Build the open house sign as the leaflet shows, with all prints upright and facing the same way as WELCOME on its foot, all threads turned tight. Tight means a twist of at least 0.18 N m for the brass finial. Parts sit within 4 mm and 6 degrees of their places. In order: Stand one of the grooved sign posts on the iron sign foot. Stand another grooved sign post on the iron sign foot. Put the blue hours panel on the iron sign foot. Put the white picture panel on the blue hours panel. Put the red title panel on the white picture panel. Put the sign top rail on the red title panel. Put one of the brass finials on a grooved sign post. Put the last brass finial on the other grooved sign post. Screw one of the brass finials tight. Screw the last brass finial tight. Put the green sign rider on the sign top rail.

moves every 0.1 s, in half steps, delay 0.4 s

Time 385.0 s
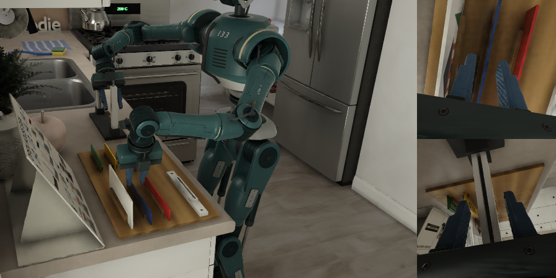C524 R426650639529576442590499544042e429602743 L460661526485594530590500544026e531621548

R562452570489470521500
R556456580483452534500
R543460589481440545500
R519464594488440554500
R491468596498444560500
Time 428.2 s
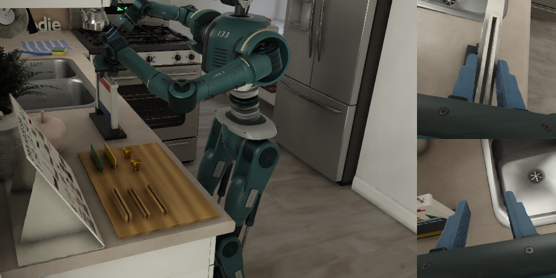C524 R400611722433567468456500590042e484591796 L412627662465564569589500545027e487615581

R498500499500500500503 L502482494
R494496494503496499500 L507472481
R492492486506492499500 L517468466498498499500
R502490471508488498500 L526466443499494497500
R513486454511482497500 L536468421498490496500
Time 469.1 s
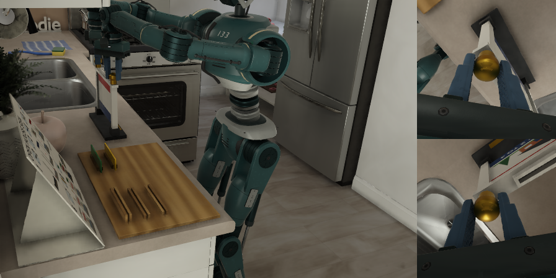C524 R402623687501600500499500400029e433584754 L425622636501600501409501541029e481579589

R499502502503612499500 L499502502502612501500
R499502502501610498500 L499502502502610501500
R500502500501610498500 L499502502504610500500
R500502500501612498500 L499502502504612500500
R500502500501610498500 L500502500503612499500
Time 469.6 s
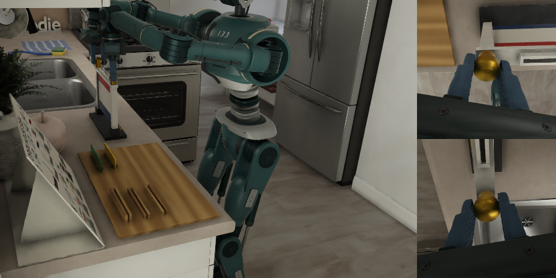C524 R402623687501600499418500442028e433582755 L425622636501600500480500598029e481580589

R500502500501612498500e502492501 L500502500503612499500
R500502500501612498500 L500502500501610498500
R500502500500612500500 L500502500501612498500
R500502500500610500500 L500502500501610498500
R500502500500610500500 L500502500501610498500
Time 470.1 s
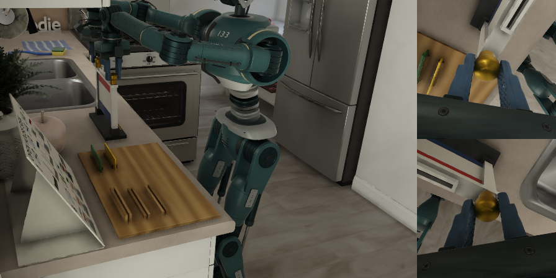C524 R402623687501600500414501550028e433582754 L425622636500600500581500559029e480581589

R500502500500612500500e502492501 L500502500501612498500
R499502502501612498500 L500502500500612500500
R499502502501610498500 L500502500500610500500
R500502500501612498500 L500502500500612500500
R500502500501610498500 L499502502500610500500
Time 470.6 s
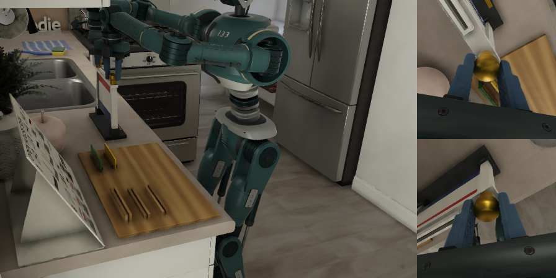C524 R402623687501600500500500600028e433581754 L424622636500600501592500460029e480582589

R500502500501610498500e503490502 L499502502502610501500
R502502501501598498510 L500502500502598501510
R500502500501520498508 L500502500501520498508
R500500500500434500500 L497500501501434498500
R500498500500396500500 L497498501500396500500
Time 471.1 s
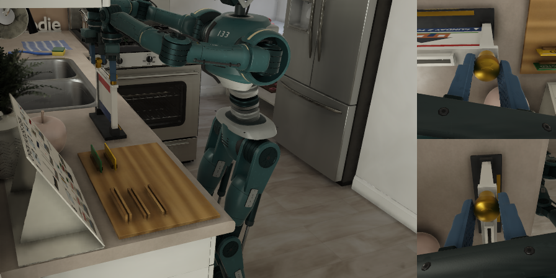C524 R402623687501600500586499551028e433580755 L425622636500600500512500401029e480582590

R500498500500390500500 L500498500497390501500
R498498499500390500500 L501498498498390499500
R500500500500388500500e500500500 L500500500500388500500
R500500500499388502500 L498500499500388500500
R501500498499388502500 L501500498498388499500
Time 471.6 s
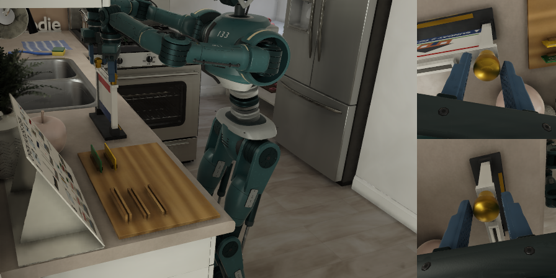C524 R402624688501600500584499554036e434580755 L424622636501600501516501401037e480583590

R500502500500390500500 L501500498498390499500
R500500500500388500500 L500500500498388499500
R500500500500390500500e500500500 L500500500498388499500
R500500500500390500500 L500500500500390500500
R500500500498388499500 L500500500500390500500
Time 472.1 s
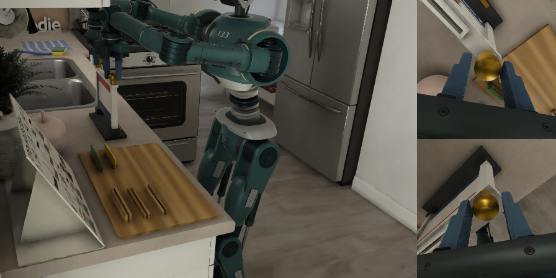C524 R402623687501600500496500600036e433581755 L424622636501600501593500464037e480582589

R500500500498388499500 L501500498498388499500
R500500500499390502500 L502500501498390499500
R500500500499390502500e500500500 L502500501498390499500
R500500500500390500500 L500500500498390499500e500502500
R500500500500390500500 L500500500498390499500
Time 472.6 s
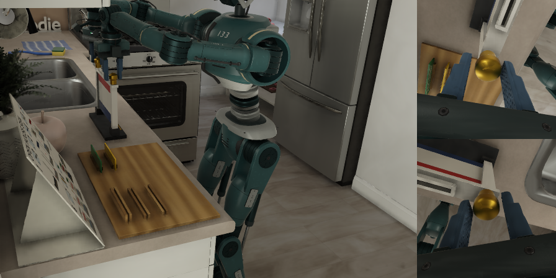C524 R402623687502600500411501546036e433582754 L425622636501600501578499563037e481581589

R500502500500388500500 L500500500498388499500
R502502501500388500500 L500500500498388499500
R500498500500388500500 L500500500498388499500
R500500500500388500500 L500500500498388499500
R500500500500390500500e502498504 L499500502498390499500
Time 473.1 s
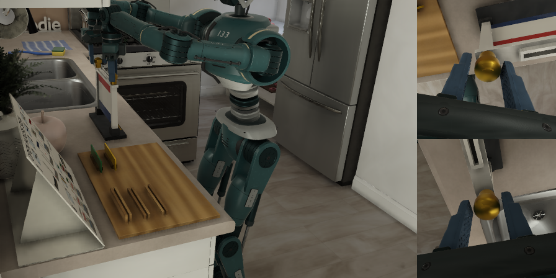C524 R402623687501600500415501447036e433583754 L425622636501600501485499599037e481580589

R500500500500390500500 L499500502498388499500
R500498500500390500500 L502500501497390501500
R500502500500404500483 L500500500499406502482
R500500500500482500500 L500500500500482500500
R500500500500564500500 L500500500501564498500
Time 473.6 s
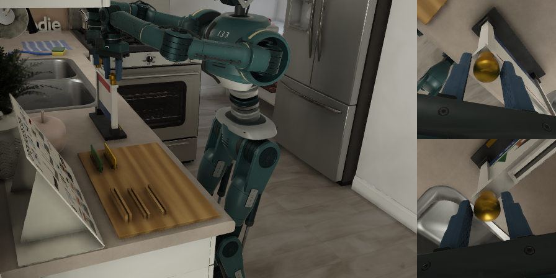C524 R402624687501600500504500400036e433584754 L425622636501600501407501537037e481579589

R500500500500604500500e502490501 L502500501503604499500
R500500500500612500500 L503500499502612501500
R500500500500612500500 L501500498502612501500
R500500500501610498500 L500502500500610500500
R500500500501612498500 L500502500500612500500
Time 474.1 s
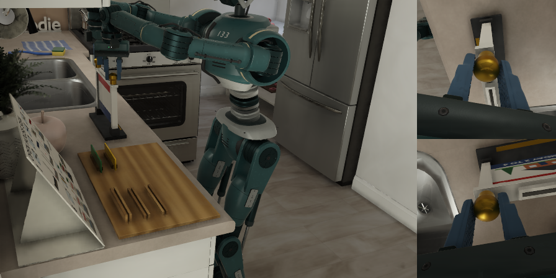C524 R402624687501600500540500408028e432585754 L425622636501600500400501500029e481578589

R502500501500610500500 L500502500502610501500
R501502503501610498500e502490501 L500502500502610501500
R499502502501612498500 L500502500502612501500
R500502500501612498500 L500502500502612501500
R500502500501612498500 L500502500503612499500
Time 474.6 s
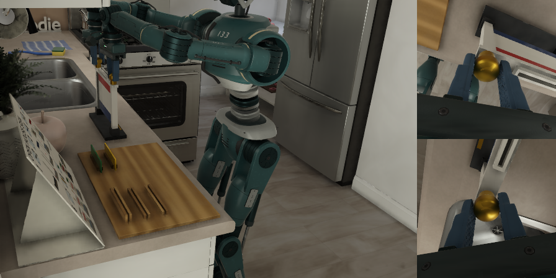C524 R402624687501600500440501420028e433584754 L425622636501600500451500587029e481579589

R500502500501612498500 L497502501503612499500
R500502500501612498500 L499502502503612499500
R500502500501610498500 L499502502503610499500
R500502500501612498500e502492501 L500502500503612499500
R500502500501612498500 L500502500503612499500
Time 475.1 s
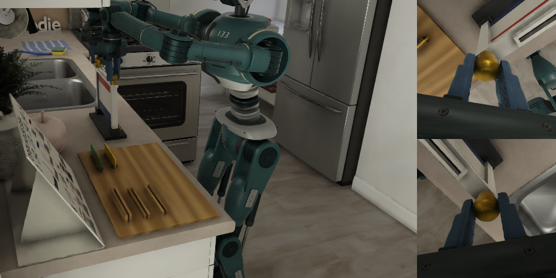C524 R402624687501600500401501511028e433582755 L425622636500600500550500587029e481581589

R500502500500610500500 L500502500503610499500
R500502500500610500500 L500502500501610498500
R500502500500610500500 L500502500500610500500
R500502500501612498500e502492501 L500502500500612500500
R500502500501612498500 L499502502500612500500
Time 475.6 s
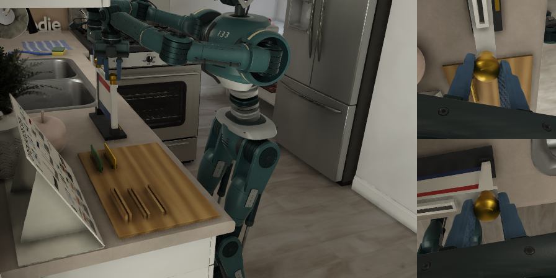C524 R402624687501600500460500591028e433581754 L424622636500600501600500500029e480582589

R502502501501612498500 L497502501500612500500
R502502501500612500500 L497502501502612501500
R502502501500612500500 L497502501502612501500
R499502502501606498500e501490498 L500502500500606500500
R500502500501566498500 L500502500500566500500
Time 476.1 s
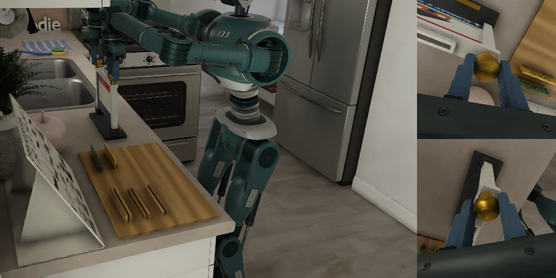C524 R402624688501600500559499581028e433580755 L425622636500600501551500414029e480582589

R500500500500524500500 L500500500500526500500
R500500500 L500500500
hold
R500500500500502500521 L500500500500500500521
hold
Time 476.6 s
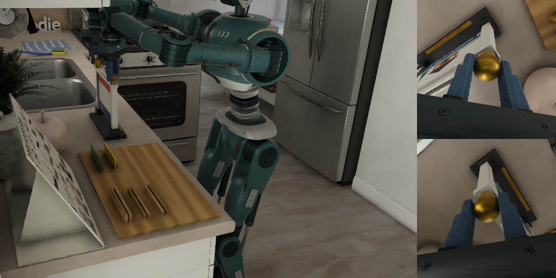C524 R402624688501600500600499505029e434579755 L425623636501600501465501406029e480583589

hold
hold
hold
hold
R500498500
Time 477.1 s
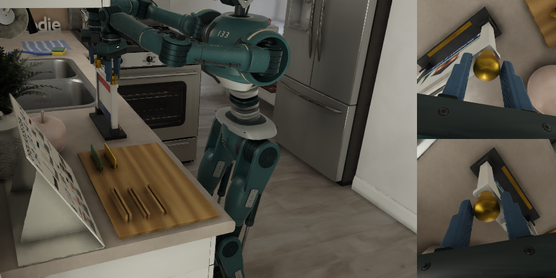C524 R402624688501600500600499503039e434579755 L424623636501600501463501407040e480583590

R500490500 L500492500
R500478500 L501480498
R500460500 L501464498
R501444503502496501500 L500454496501496498476
R500442512505484508500 L501456487503486495500
R498452522508472514500 L502468475508472491500e508474491
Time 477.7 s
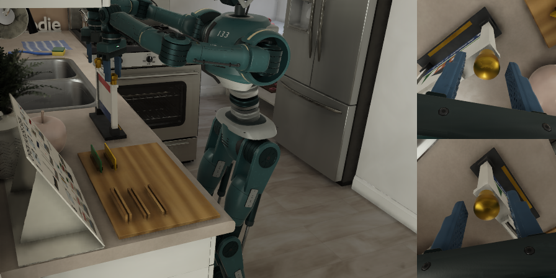C524 R402622688501600500600499503050e434578755 L424621636501600501463501407050e480583590

R497470536512454522500 L502494459517456485500e513484472
R497488546518440528500 L502518447522442481500
R494500551520430532500 L503540436525428475500
R494504551522426533500 L501552430527422472500
R496506552523424535500 L501556427530418471500
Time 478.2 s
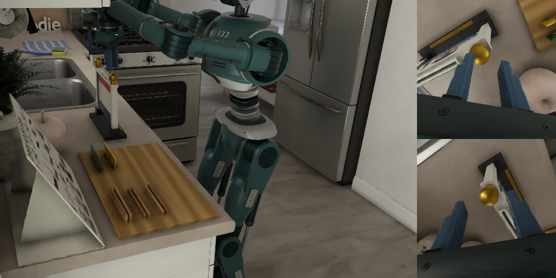C524 R402609691493600504598506519050e435574755 L425611632505600506477507403026e481577590

R497506550523424535500 L498556428530418471500
R497504550523422535500 L497558425530418471500
R496504547521422534500 L495556426530418471500
R498504548521422534500 L493554425528418470500
R500504545521424534500 L491556424528418470500
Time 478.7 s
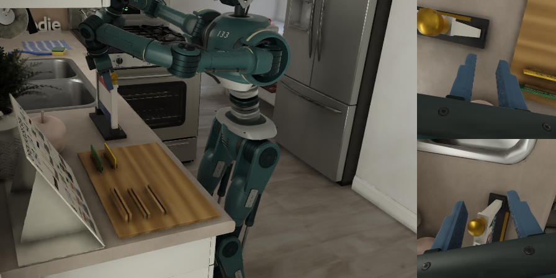C524 R400609705458591505559522578050e443578769 L425624614513591539549529418026e488586574

R502504542520432532500 L491556424529418473500
R502504534518442528500e587548534 L491554424529422473500
R501502524513458520500 L492548431525432475500
R500502514507472511500 L491540443520442479500
R500502507504486505500 L495528459513460487500
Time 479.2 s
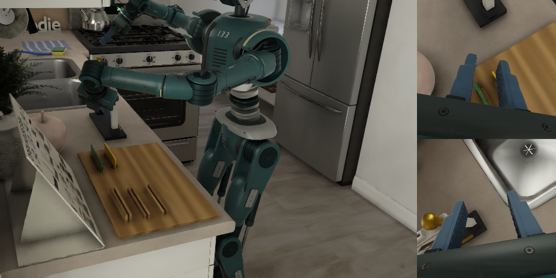C524 R400610718435574482486512598050e467591790 L424639593493575566597522486026e500601560

L497518475507476493500
L497508489502488497500
L499502497501496498500
L500500500
hold
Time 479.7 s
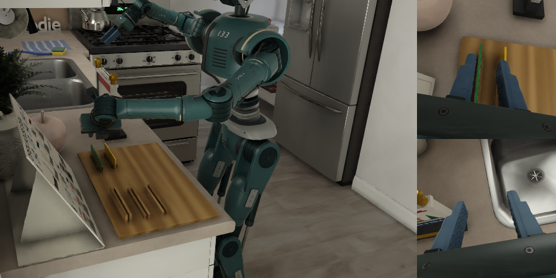C524 R400611722433567468457500590050e482599795 L422650578469565570592502540026e512610553

L500502500
L498512503
L495524508500498500500
L493542515500496500500
L491558518
L493562515500498500500
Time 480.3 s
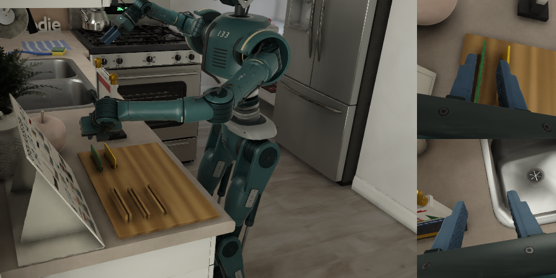C524 R400611722433567468457500590050e482599795 L422650577467564569590500543026e513611553

L495552508
L498538503
L499522502
L500510500
hold
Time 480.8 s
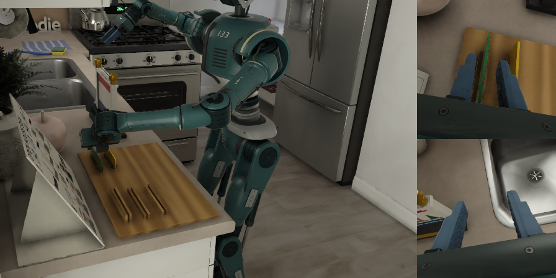C524 R400611722433567468457500591050e482599795 L420662580466564568590500545026e512616556

hold
L500500500500500500474
hold
hold
hold
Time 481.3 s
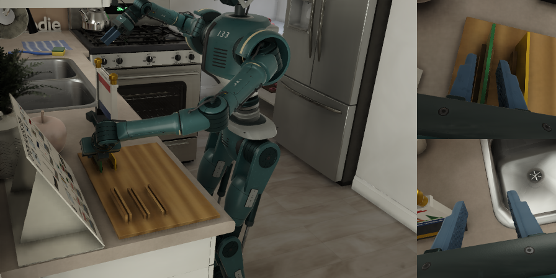C524 R400611722433567468457500591050e482599795 L420668581466565568589500545026e511619557

hold
hold
hold
hold
L500492500
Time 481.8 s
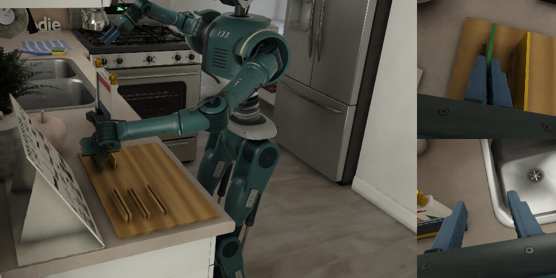C524 R400611722433567468457500591050e482599795 L420668581466565568589500545003e511619557

L500480500
L504458505
L507436511501500498500
L513416525502500494500
L515402536503500492500
L520392543503500492500
L524390548503502492500
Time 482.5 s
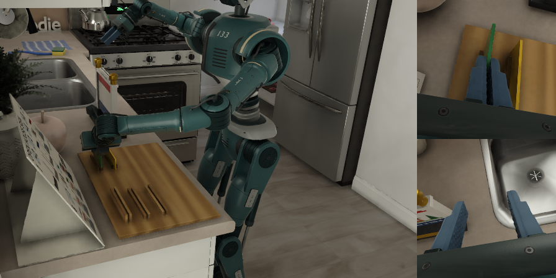C524 R400611722433567468457500591050e482599795 L420662582465565568589500545003e512617556

L525390554501502491500e506446487
L527396559502500489500
L531406571504500490500
L533418582504502490500
L531428590504502490500
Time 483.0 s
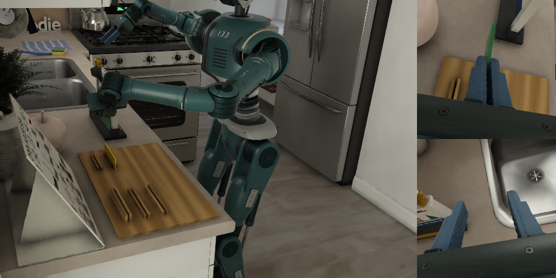C524 R400611722433567468457500591050e482599795 L426634593470566569589493545003e516606550

L525438599503500492500
L506454603503500492500
L487468607504502490500
L466484611504500490500e427472556
L451494611503500492500
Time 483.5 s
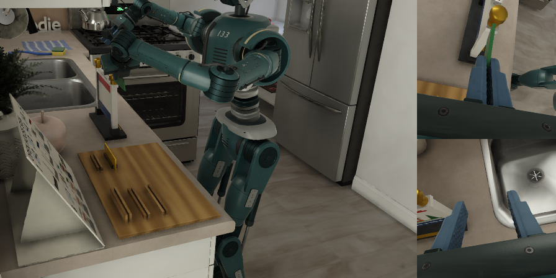C524 R400611722433567468457500591050e482599795 L433613612476566571588485544003e514594550

L446500608503500492500
L443506606503500492500
L440516588503498492500
L441524571502498494500
L453526544502500497500
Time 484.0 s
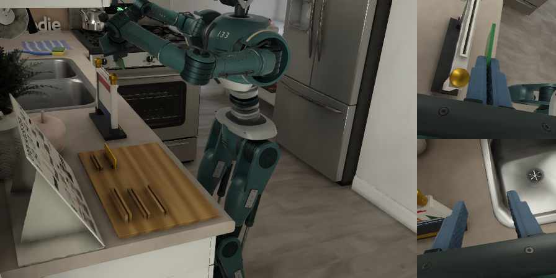C524 R400611722433567469458500591050e481599795 L426605644483566573587476543003e498587562

L469522523501500498500
L483512508
L494504501
hold
hold
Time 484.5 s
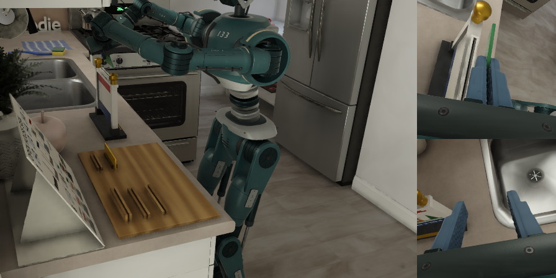C524 R400611722433567468458500591050e481599795 L412610663487566574585469543003e482588584

hold
L498514499
L499524497502500501500
L498522496
R500500500 L497514498
L496512502
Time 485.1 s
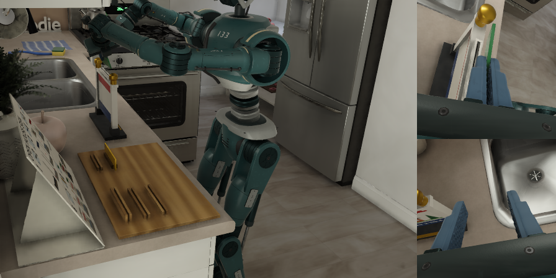C524 R400611722433567468457500591050e482599795 L411611664487566574585469543003e481588586

L494510501
L496508500
L497504498
L497502498
L496502500
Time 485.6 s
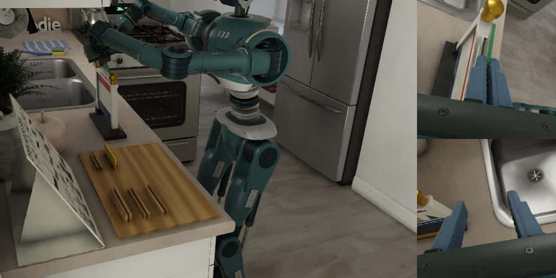C524 R400611722433567468457500591050e482599795 L410616664486566574585469543003e481592586

L494502501499500502500
L494502501497500505500
L499502502494500513500
L504500505491500522500
L507500507487500528500
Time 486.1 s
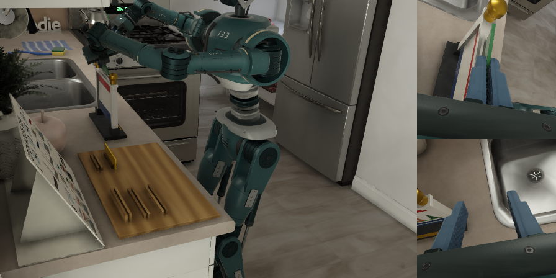C524 R400611722433567468457500591050e482599795 L409617663487566574585469543003e481592587

L508502505487500528500
L508504505492500524500
L508506503497500519500
L504508500503502514500
L504510498507502507500
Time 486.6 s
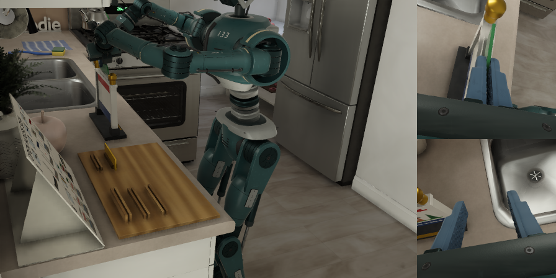C524 R400611722433567468457500590050e482599795 L409618664476568569589486544003e482590584

L501508498
L501504498
hold
hold
L500502500500500500523
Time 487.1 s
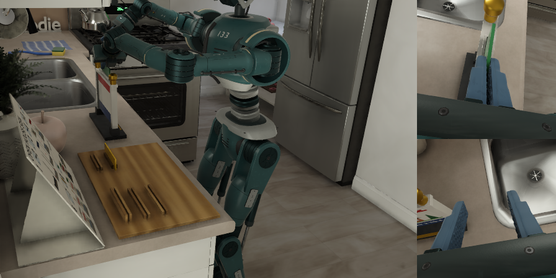C524 R400611722433567468457500591050e482599795 L411620665466564569590500544003e485592578

hold
hold
hold
hold
hold
L501496498
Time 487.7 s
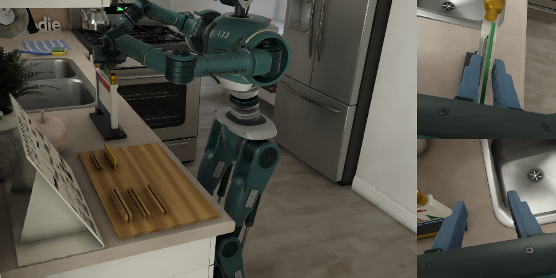C524 R400611722433567468457500591050e482599795 L411620665466564569590500544020e485592578

L502488497
L506476490500498500500
L514466481
L529460469500496500500
L545460455500490500500
L563468441500486500500
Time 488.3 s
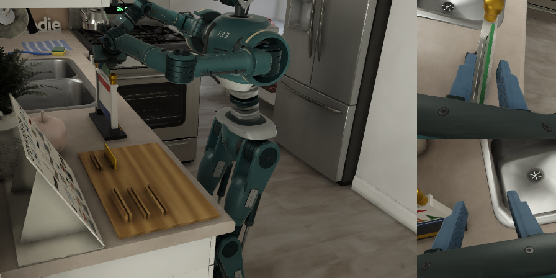C524 R400611722433567468457500591050e482599795 L411619664466564569590500544026e485592578

L580478430500484500500e579468420
L588486423499484497500
L592488421499482497500
L586492427498484499500
L575492436498486499500
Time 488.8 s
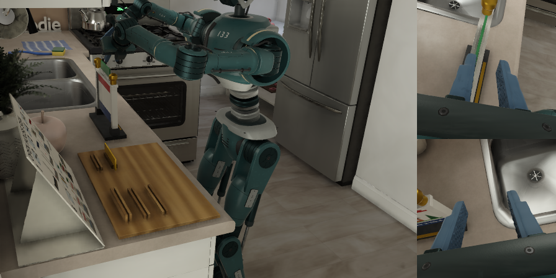C524 R400611722433567468457500590050e482599795 L421609654461564566586501551026e494585566

L557494451499488497500
L537498467499492497500
L521500482
L507500493500500500500
L501500498
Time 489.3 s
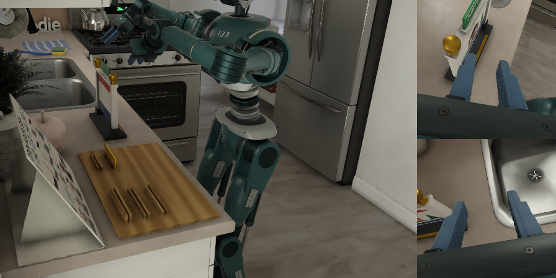C524 R400611722433567468457500590050e482599795 L443606636452564560578500563026e520581547

hold
hold
hold
hold
hold
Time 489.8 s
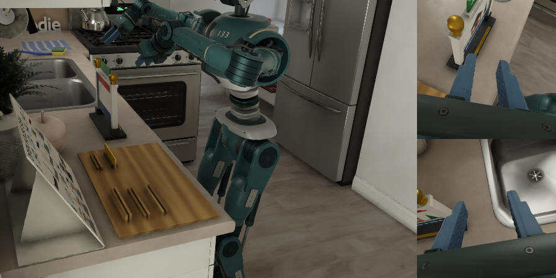C524 R400611722433567468457500591050e482599795 L450605630449564557575500567026e528581544

hold
hold
hold
hold
hold
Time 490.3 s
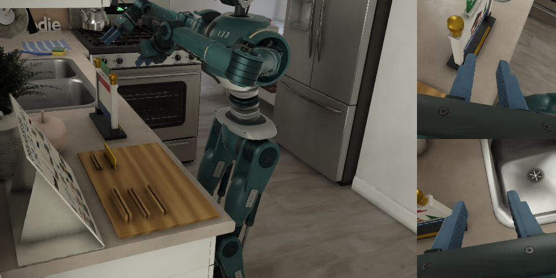C524 R400611722433567468457500591050e482599795 L450605630449564557575500566026e528581544

hold
hold
hold
hold
hold
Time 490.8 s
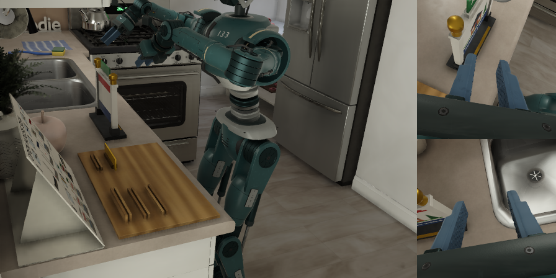C524 R400611722433567468457500591050e482599795 L450605630449564557575500566026e528581544

done
